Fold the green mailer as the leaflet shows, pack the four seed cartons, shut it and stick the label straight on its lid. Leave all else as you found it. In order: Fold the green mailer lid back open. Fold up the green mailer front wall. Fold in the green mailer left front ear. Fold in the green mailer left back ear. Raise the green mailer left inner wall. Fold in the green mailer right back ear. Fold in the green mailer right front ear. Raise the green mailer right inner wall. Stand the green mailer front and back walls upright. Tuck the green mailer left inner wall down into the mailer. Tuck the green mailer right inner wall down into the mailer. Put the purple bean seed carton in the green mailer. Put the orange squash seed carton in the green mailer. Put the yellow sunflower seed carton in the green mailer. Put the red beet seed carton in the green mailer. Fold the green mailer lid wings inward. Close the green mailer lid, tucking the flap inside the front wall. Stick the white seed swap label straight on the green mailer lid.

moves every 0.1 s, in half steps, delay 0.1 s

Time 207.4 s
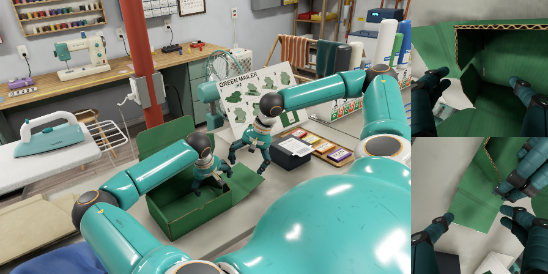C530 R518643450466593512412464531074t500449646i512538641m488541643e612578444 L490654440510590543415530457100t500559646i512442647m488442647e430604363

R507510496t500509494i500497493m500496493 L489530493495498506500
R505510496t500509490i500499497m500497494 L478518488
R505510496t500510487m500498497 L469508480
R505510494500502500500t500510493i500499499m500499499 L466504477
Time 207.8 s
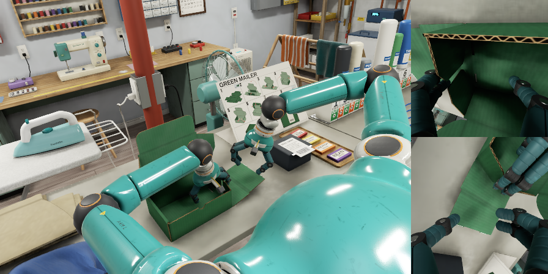C530 R519645449466593512412464532054t500461638i512532631m488532632e613579444 L487659438506591541414526455100t500559646i512442647m488442647e430606363

R507512494t500508500i500494498m500495498 L467506479
R507512496t500498501i500499500m500500499 L480512487
R505510496t500500496 L493516496
R505510496500502500500t500503496i500498500m500497499 L500518500
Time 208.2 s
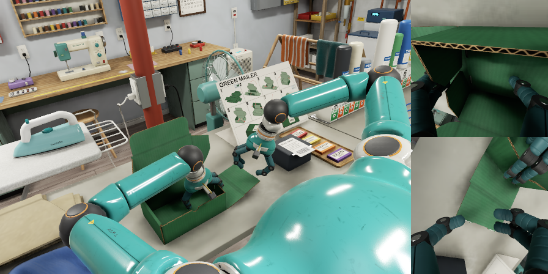C530 R520648448466593512412464532045t500467634i512529630m488530630e614579443 L481661435506591541414526456100t500559646i512442647m488442647e425607357

R505512496t500500497i500502500m500501500 L499524498
R506512498t500500499
R506512498i500502501m500502501
R506510498500502500500 L500522500t500502500i500501500
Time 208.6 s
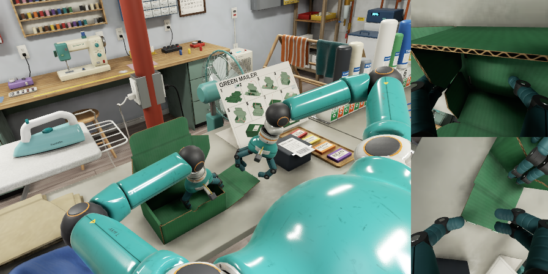C530 R522650447466593513413464533045t500468630i512530630m488530630e615580443 L481661434504591541414524456099t500558645i512442647m488442647e425607358

R503510497
R503510497
R504510499
R506510498500502500500 Lt500503501
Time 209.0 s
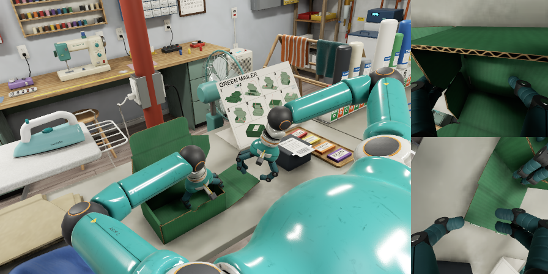C530 R523652446466593513413464534045t500468630i512531631m488531631e615581443 L481661435504591541414523455099t500558645i512442647m488442647e426607358

R505512496
R503512497
R504510499 Lt500504501
R506510498
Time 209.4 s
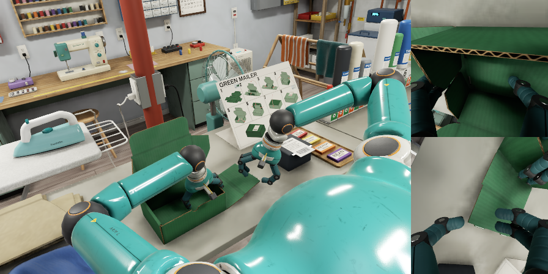C530 R524655445466593513413464534045t500468630i512531631m488531631e616581443 L481661434504591540414523455099t500558646i512442647m488442647e426607358

R506510498500502500500
R502508499 Lt500504500
hold
Lt500505499
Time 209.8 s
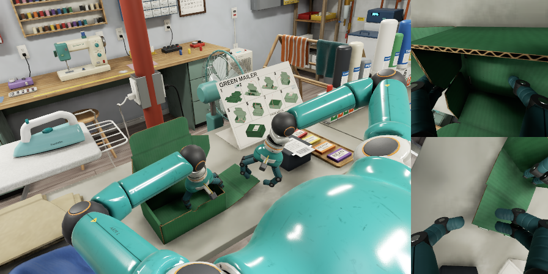C530 R525656445467593514414464535045t500468630i512531631m488531631e617582442 L481661435504591540414523455099t500558646i512442647m488442647e426607358

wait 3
R496500501
hold
R497500503 Lt500505500
hold
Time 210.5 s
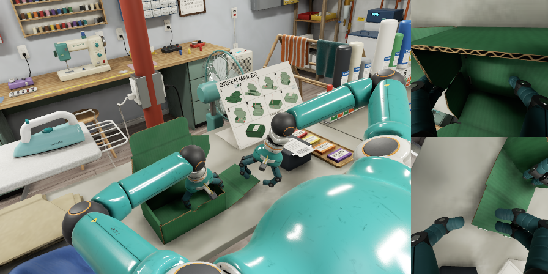C530 R525656444467593514414464535045t500468630i512531631m488531631e617582443 L481661435504591541414523456100t500559645i512442647m488442647e426607358

hold
hold
R489518497 L495518497501500483500
R479536492 L491512497503502474500
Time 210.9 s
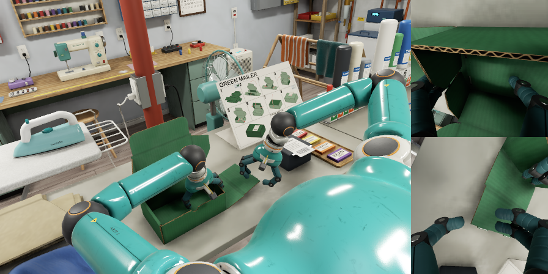C530 R525656445466593514414464535045t500468630i512531631m488531631e617582443 L481661435505591541414524456100t500559646i512442647m488442647e426607358

R477540492 L489512497502502470500
R479532498e469514514 L491512497502502470500
R481518512 L493516498
R480506525 Lt500506499
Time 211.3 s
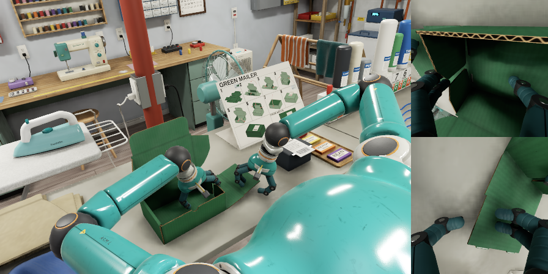C530 R520664443467593514414464535045t500468630i512531631m488531631e611586446 L480659434520589541418538457099t500558646i512442647m488442647e422609353

R483502528
R483500526
R488498516
hold
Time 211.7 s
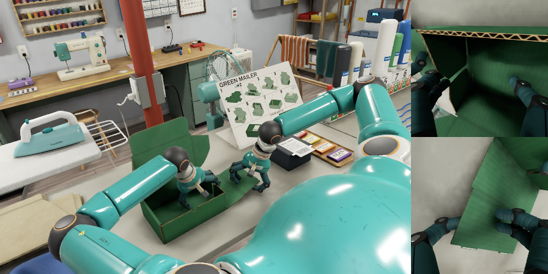C530 R516664449467593514414464535045t500468630i512531631m488531631e608587447 L480659434520589541418538457099t500558645i512442647m488442647e421609352

Lt500507499
R501502502
R498496501
R491468497
R481436493 Lt500507500
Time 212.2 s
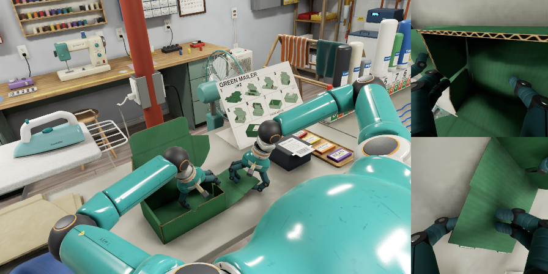C530 R516664449467593514414464535045t500468630i512531631m488531631e607587447 L480659434520589541418538457099t500559645i512442647m488442647e421609352

R473424485499498498500
R465428479
R453436474
R452448472t500499499e451478510 Lt500508499
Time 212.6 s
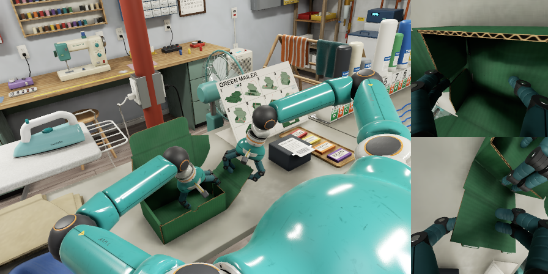C530 R511649445467593513413464534045t500468630i512531631m488531631e604582448 L480659434520589541418538457099t500558646i512442647m488442647e421609352

R478480488
R511512509
R535540525 L500520500500500494500
R540552528
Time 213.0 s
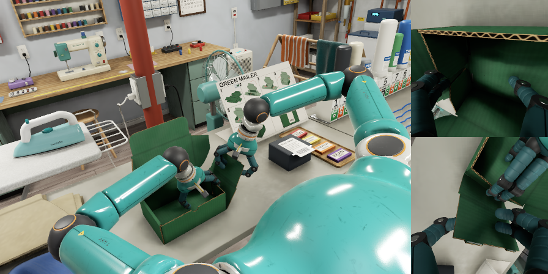C530 R506643443467593513413464535046t500467629i512531631m488531631e599580449 L480659434520589541418539457099t500559646i512442647m488442647e421609352

R527536519 Lt500508499
R511514507
Rt500501500
R498502501 L498522499
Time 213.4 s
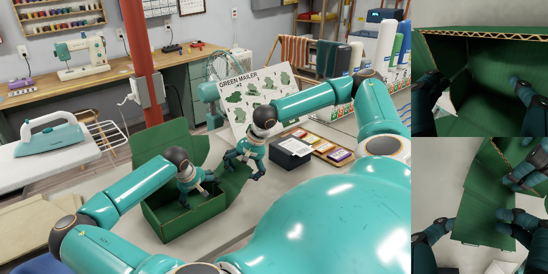C530 R512650447467593513413464535046t500467629i512531631m488531631e605582447 L480659434520589541418539458100t500559646i512442647m488442647e421609352

R499498496t500503500i500496500m500496500
R512476478t500511500i500488500m500488500
R524454462t500513500i500488500m500488500
R520440475500496500500t500511500i500488500m500488500
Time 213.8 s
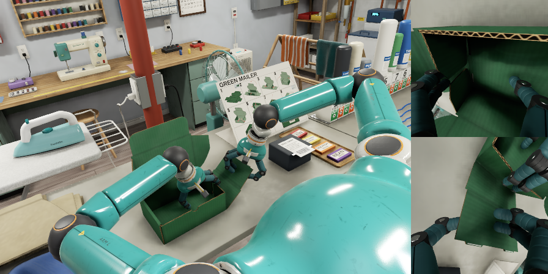C530 R513648444467593513413464534039t500471629i512527631m488527631e606581447 L480659434520589541418539457100t500559646i512442647m488442647e421609352

R510442497500490500500t500508500i500494500m500495500
R506470513498478501500t500505500i500495500m500495500
R508498521498470501500t500497498i500497498m500497498
R511510524498466501500t500498500i500498500m500497500
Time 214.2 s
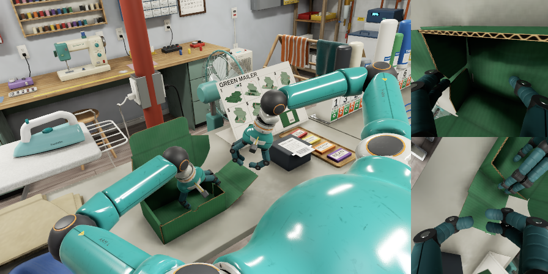C530 R517638442465593510411464527016t500483630i512516631m488517631e612577444 L480659434521589541418539458100t500559646i512442647m488442647e421609352

R511510522500464500500t500500499i500498499m500498499
R511510522500464500500t500506497i500495498m500496498
R511512524501464502500t500502500i500499500m500499500e513502494
R511512524501464502500t500504499i500497499m500497499e507500496
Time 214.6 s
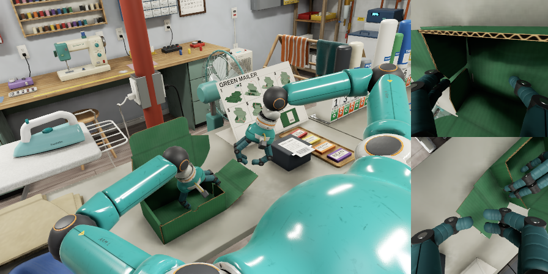C530 R520640446464593501407464503013t500483628i512513630m488513629e615578443 L480659434520589541418539458100t500559646i512442647m488442647e421609352

R511512522498464501500t500500502i500503501m500502501e502504499
R509512522498464501500m500502501e499508502
R509510522500464500500e495506504
R511510522500464500500i500501501
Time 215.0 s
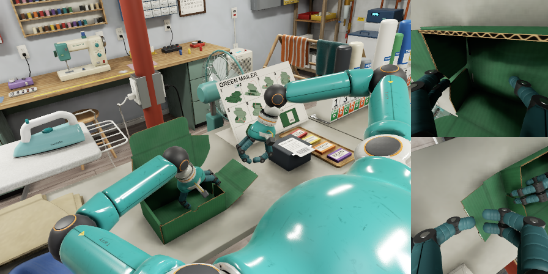C530 R522642451464593491410463478011t500485629i512513630m488513630e616579442 L480659434520589541418539458100t500559646i512442647m488442647e421610352

R511512522500464500500
R511512522500464500500
R509510522501464502500
R509510522501464502500
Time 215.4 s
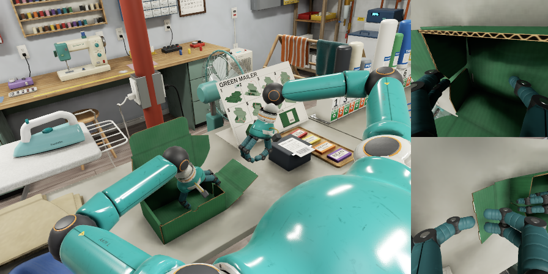C530 R525644455468593481419463455012t500485629i512514631m488514630e615581443 L480659434520589541418539458100t500559646i512442647m488442647e421610352

R511512522500464500500
R511512522500464500500
R509512522500464500500
R509510522500464500500
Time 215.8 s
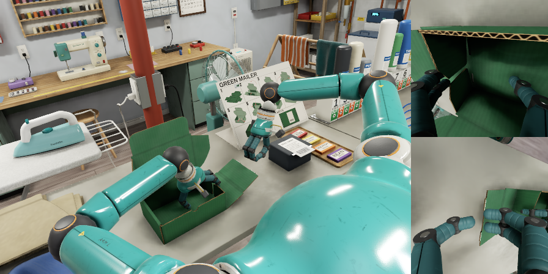C530 R528646459474593473434463434012t500485629i512514631m488514630e611583445 L480659434520589541418539458100t500559646i512442647m488442647e421610352

R508510521500468500500
R506508513500480500500
hold
hold
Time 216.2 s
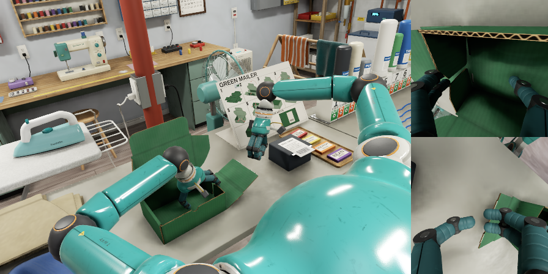C530 R530648463480593468451462422012t500485629i512514631m488514630e608586447 L480659434520589541418539457100t500559646i512442647m488442647e421610352

Lt500509498
R499506504
R502528508497500503500
R505552509493500504500e499520502
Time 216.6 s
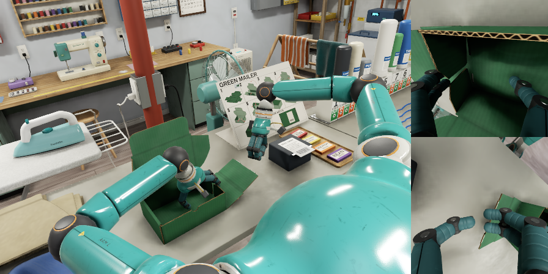C530 R530649463480593468451462422012t500485629i512514631m488514630e608586447 L480659434521589541418539458100t500559645i512442647m488442647e421610352

R505560511491500505500e495520504
R503556510493500504500 Lt500508499
R502546506
R499532502
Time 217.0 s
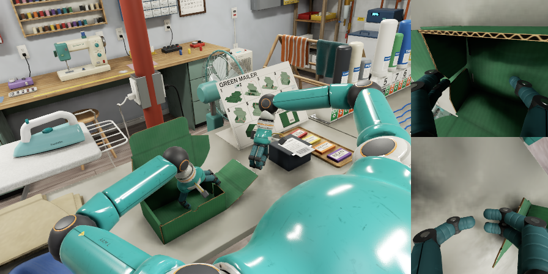C530 R531662465477590463452456424012t500485629i512514631m488514630e607591448 L480659434521589542418539458100t500559645i512442647m488442647e421610352

R490514495500502500500
R482494489500504500500 Lt500508500
R477476486502506499500 Lt500507500
R478466488503508497500
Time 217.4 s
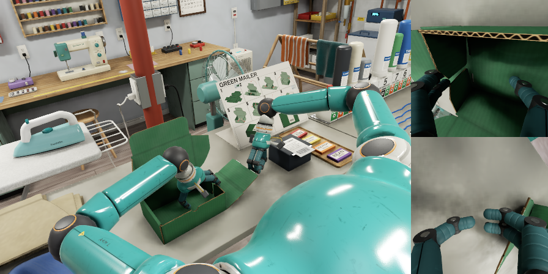C530 R529663463476590463451456425012t500485629i512514631m488514630e606592448 L480659434521589541418539458100t500559645i512442647m488442647e421610352

R480462487507510496500
R477462486508512493500m500501501
R474462483508512491500
R474468483508512491500m500502502
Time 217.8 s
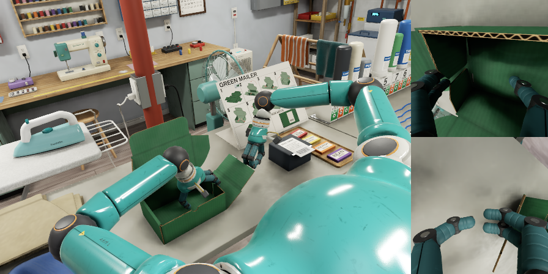C530 R525654460476592470444462427011t500485629i512514631m488512630e606588448 L480659434520589541418539458100t500559646i512442647m488442647e421610352

R482484489m500503502
Lt500507499
Rm500503501
hold
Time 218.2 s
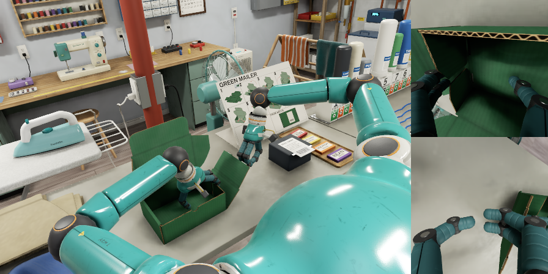C530 R522651458478594474440465428012t500485629i512514631m488514631e605586448 L480659434520589541418539457100t500559646i512442647m488442647e421610352

R496500499
R489492493501504498500
R485484486503508497500 L498520499
R488488489m500501500 L498510501
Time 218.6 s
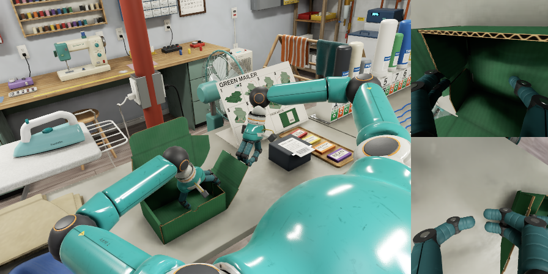C530 R521649457478594475438466429013t500485629i512514631m488515631e605586448 L480659434520589541418539458100t500559645i512442647m488442647e421610352

Rm500500499 L497500503500502494500
Rm500499500 L496490507500504494500
Rm500499500 L496476507t500507499i500498500m500498500
Rm500499500 L499444504498502494500t500501500e497468503
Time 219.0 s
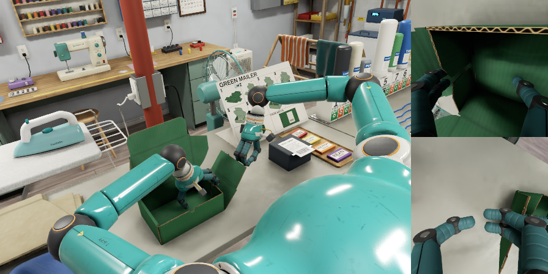C530 R520648456478594476437467430013t500485629i512514631m488515631e604585448 L479658435523589540418540459106t500565645i512442647m488442647e421609352

L498424499493502492500t500496501e497456503
L474430483487502483500
L450452467482502476500t500492501i500504500m500504500
L453482468487506483500t500487500i500512500m500512500
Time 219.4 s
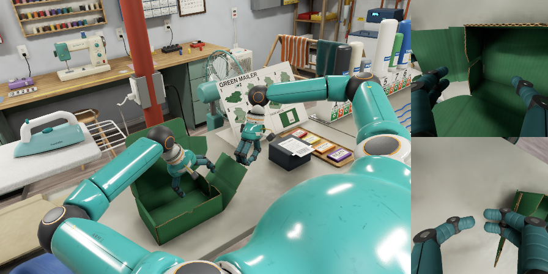C530 R520648456478594476437467430012t500485629i512514631m488514631e604585448 L475643433532589534422545456105t500563646i512441647m488440647e419602351

L471500479491510498500i500512500m500512500
L482514489494512508500t500492500i500512499m500512500
L488518493497514511500t500495500i500512492m500512493
L489520493498514513500t500495500i500512488m500512489
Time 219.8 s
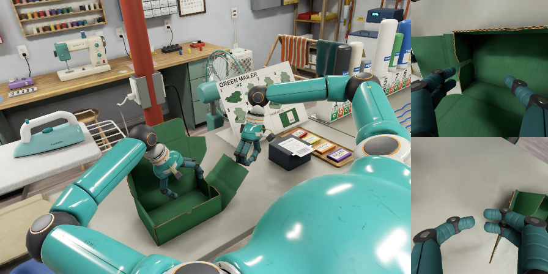C530 R520648456478594476437467430012t500485629i512514631m488514631e604585448 L469644428535590526419543460079t500550646i512455646m488454646e416602347

L489518493498514513500t500494497i500512486m500512485
L489520493496514514500t500492493i500504493m500504493
L488520493496512514500t500491490i500503495m500504494
L488518493498512513500t500489487i500501498m500502498
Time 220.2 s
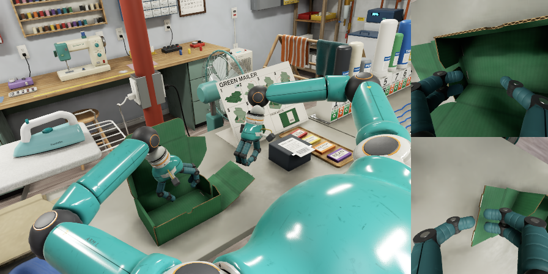C530 R520648456478594476437467430012t500485629i512514631m488514631e604585448 L467648426528594520411533468057t500542641i512468632m488467633e417602348

L489518491498514513500t500491495i500502499m500502499
L489520491498514513500t500493502i500506498m500506498
L489520493498514513500t500502502i500500499m500500499
L489518493498514513500t500500495i500499500m500499500
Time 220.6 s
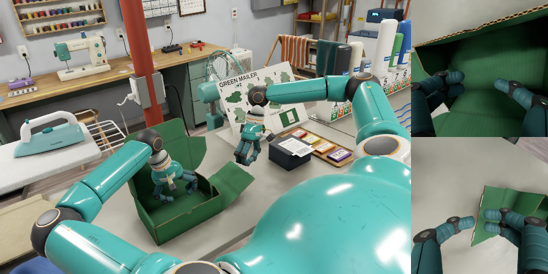C530 R520648456478594476437467430012t500485629i512514631m488514631e604585448 L464652424520597516406524477042t500531635i512471630m488471630e418601349

L489518493498514513500t500499497i500501500m500501500
L489520491498514513500t500502498i500499501m500499501
L489520491498512513500t500500498m500499500
L489518493498512513500
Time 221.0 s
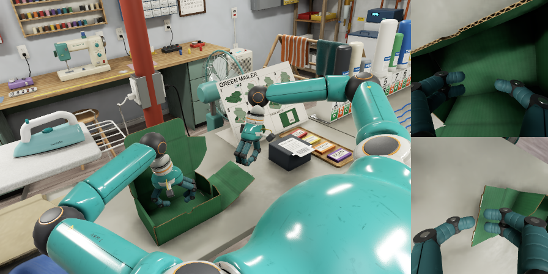C530 R520648456478594476437467430012t500485629i512514631m488514631e604585448 L461656422512598513402514487045t500533632i512471630m488471631e418601350

L489518493498514513500i500499500
L489520491498514513500
L487520491498514513500
L489520491496514514500e501494504
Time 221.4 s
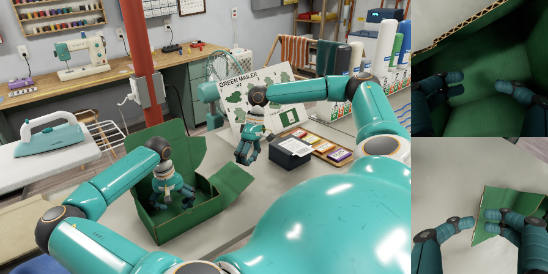C530 R520648456478594476437467430012t500485629i512514631m488514631e604585448 L458660421504599510400504497045t500532629i512469631m488469631e419602350

L489522493497512511500e504494507
L494532495498506507500
L498542499
L500542500
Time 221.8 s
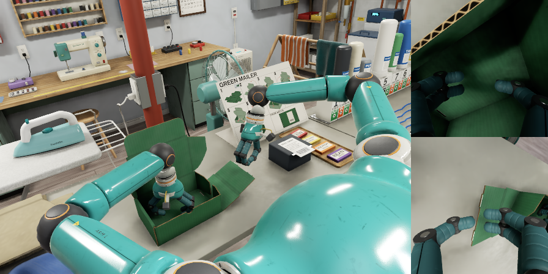C530 R520648456478594476437467430012t500485629i512514631m488514631e604585448 L457666419497600508400497504045t500532629i512469631m488469630e419601351

L500530500
L498520501
L498518499i500498503m500499501
Lt500500501
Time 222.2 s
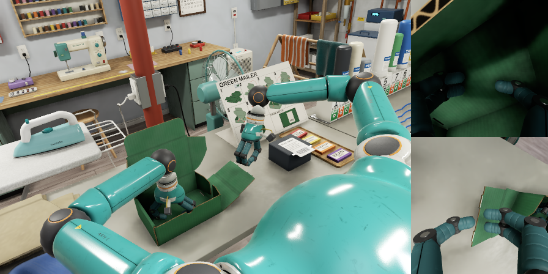C530 R520648456478594476437467430012t500485629i512514631m488514631e604585448 L457669419498600508400497504044t500532629i512471628m488470629e420604351

Li500497504
R503500503500498500500 L498516499501500502500i500497505m500498502
R517502516493490504500 L498506499i500496505
R533508528488480510500 L498496499
